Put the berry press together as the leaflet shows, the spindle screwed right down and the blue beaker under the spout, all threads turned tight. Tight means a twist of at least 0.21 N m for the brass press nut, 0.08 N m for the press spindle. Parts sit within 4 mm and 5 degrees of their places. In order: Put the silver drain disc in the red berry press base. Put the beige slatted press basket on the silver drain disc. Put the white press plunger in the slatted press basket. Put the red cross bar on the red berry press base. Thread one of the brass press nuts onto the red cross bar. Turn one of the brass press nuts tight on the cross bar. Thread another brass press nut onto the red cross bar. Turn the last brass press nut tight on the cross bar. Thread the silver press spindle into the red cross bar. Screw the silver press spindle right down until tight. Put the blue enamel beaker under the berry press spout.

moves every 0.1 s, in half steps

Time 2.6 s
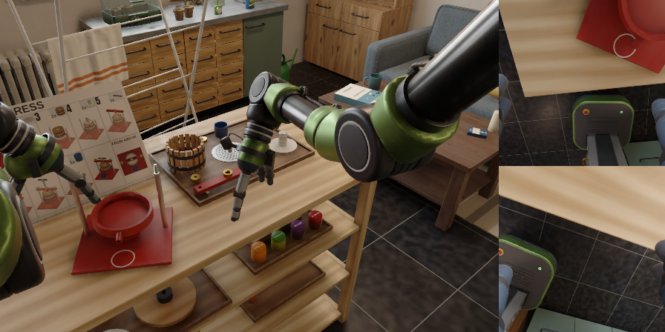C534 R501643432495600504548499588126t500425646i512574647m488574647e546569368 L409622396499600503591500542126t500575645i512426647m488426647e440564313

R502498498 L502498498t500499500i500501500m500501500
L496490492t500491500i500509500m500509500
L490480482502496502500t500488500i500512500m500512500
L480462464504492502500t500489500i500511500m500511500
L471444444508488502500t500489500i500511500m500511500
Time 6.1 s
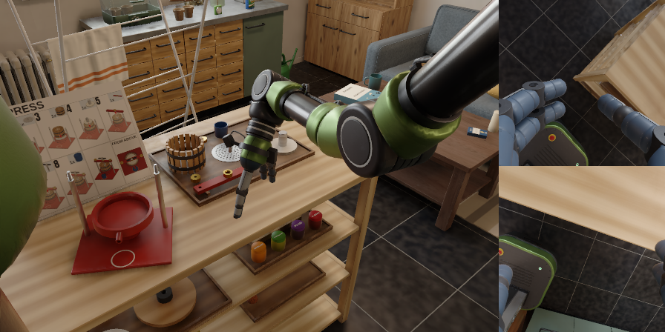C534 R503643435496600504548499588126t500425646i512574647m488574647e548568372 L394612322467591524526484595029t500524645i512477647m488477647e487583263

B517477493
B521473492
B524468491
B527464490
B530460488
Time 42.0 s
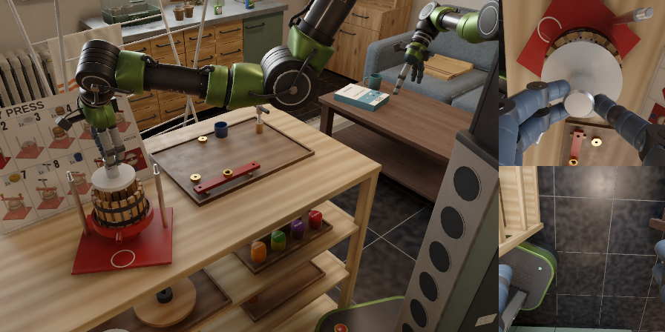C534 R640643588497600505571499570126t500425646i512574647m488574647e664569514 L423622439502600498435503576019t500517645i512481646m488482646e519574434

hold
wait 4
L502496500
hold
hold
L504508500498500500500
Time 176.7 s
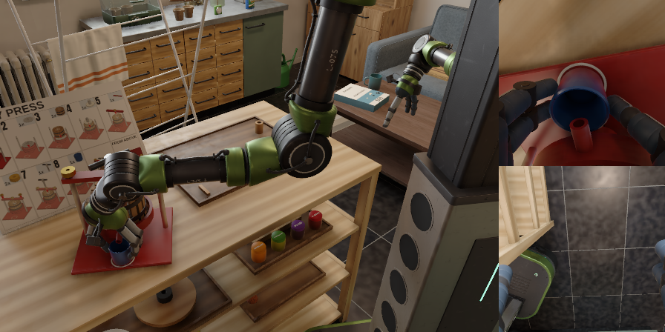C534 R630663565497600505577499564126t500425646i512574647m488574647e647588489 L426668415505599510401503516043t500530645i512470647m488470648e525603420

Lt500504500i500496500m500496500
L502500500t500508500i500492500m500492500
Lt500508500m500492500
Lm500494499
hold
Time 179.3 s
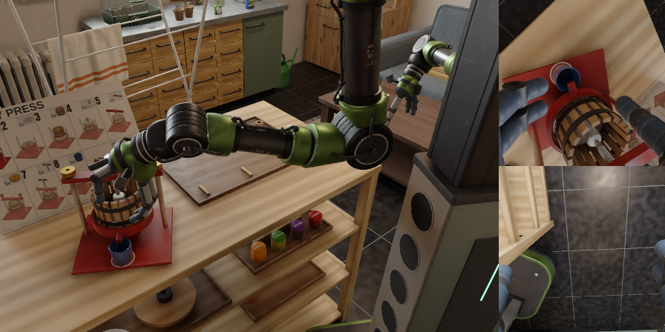C534 R630663565497600505577499564126t500425646i512574647m488574647e647588489 L434631409460591498410460516061t500540645i512461647m488461646e556602425

hold
hold
hold
hold
hold
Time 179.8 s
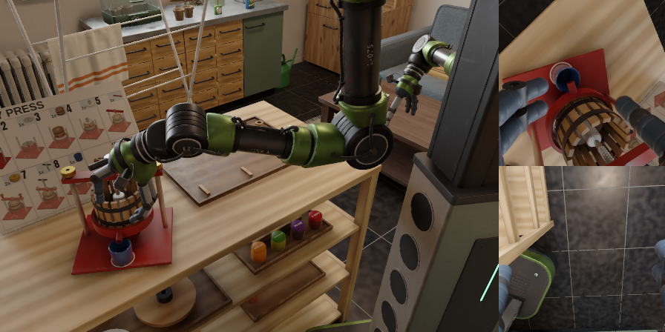C534 R630663565497600505577499564126t500425646i512574647m488574647e647588489 L434632409460591498410460517061t500540645i512461647m488461646e556602425

done
